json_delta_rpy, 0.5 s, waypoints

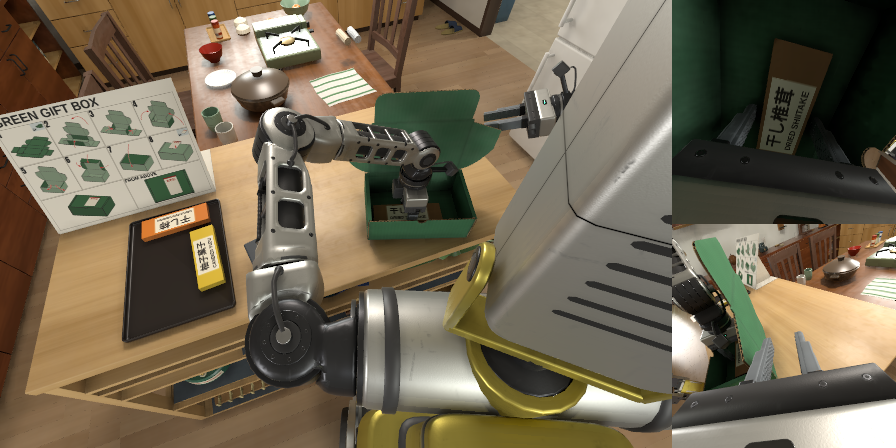R 598 -143 185, 16 93 -34, 98 -17 -2, 30. L 452 35 17, 0 0 -100, -100 -7 0, 74. Base. Camera -43 149 662, 58 8 -81, 7 -100 -5

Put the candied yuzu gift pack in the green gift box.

{"right": {"position": {"x": 0.2, "y": -0.1, "z": 0.0}}, "left": {"position": {"x": -0.1, "y": 0.0, "z": 26.9}, "grip": 0.67}}
